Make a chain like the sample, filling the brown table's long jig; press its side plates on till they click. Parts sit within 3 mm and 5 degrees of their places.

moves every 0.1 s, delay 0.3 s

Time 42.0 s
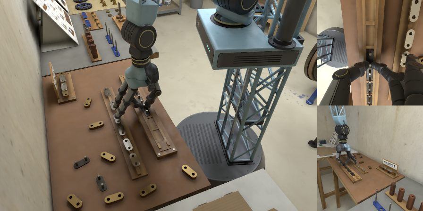C542 R486655426501600498406500467003t500486676i530606671m500512678r470600675e513476452

R502502502495500502500
hold
hold
hold
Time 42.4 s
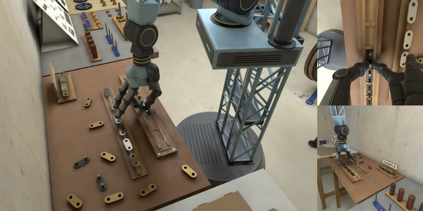C542 R486656426499600492406496467003t500486676i530606671m500512678r470600675e510476456

Rt500507497i500501499m500489495
R500500500t500502499m500496499
Rt500499500i500501500m500501500
hold
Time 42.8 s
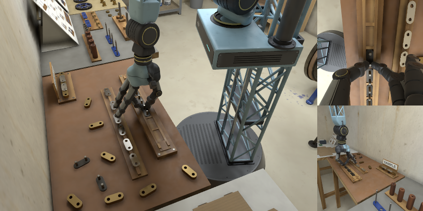C542 R486656427498600491406495467003t500486676i530606671m500512678r470600675e510476457

Rt500499500i500503498m500501500
Rt500499500
Rt500497500i500499501m500503500
Rt500492500i500506496m500507500r500508495
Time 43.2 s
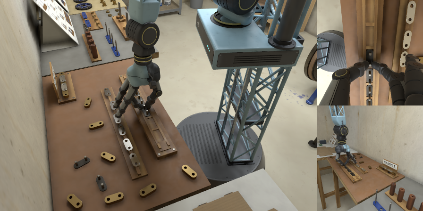C542 R486656427498600491406495467006t500485676i530605672m500514678r470600675e510476457

Rt500491500i500511492r500514491
Rt500491500i500512491r500515490
Rt500497500i500508494r500515489
Ri500505496r500512490
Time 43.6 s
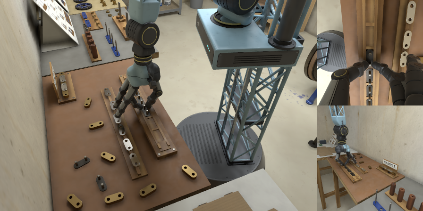C542 R486656427498600491406495467011t500483676i530607671m500516678r470601674e510476457

R500498500t500502500i500505496r500509492
R499489499500502500500i500505496r500506495
R496481495500504500500i500505496
R487480483501509500500i500505495
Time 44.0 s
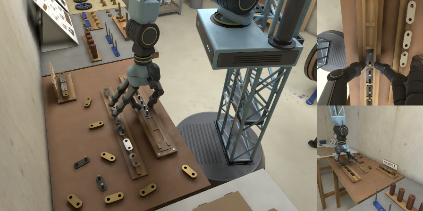C542 R486656427498600491406495467022t500476676i530617664m500521678r470619662e510476457

R476484470501516500500i500504496
R470491461502522500500
R469496460502525500500e507511464
R468499459502528501500e506515461
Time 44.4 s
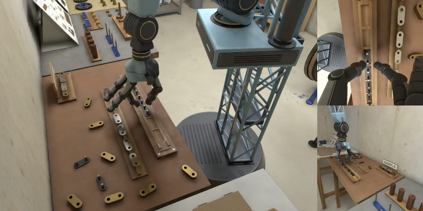C542 R484650424497600491404495474021t500477676i530621660m500521678r470625657e515473458

R467500460502530501500
R467500458502531501500
R467500458502532501500
R466501458502531500500
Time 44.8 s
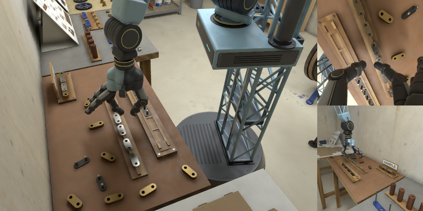C542 R469647405495600496401495515021t500477676i530625657m500521678r470625657e520479439

R466501458502530500500
R467502460502526500500
R470503462501521500500
R476506471500515500500
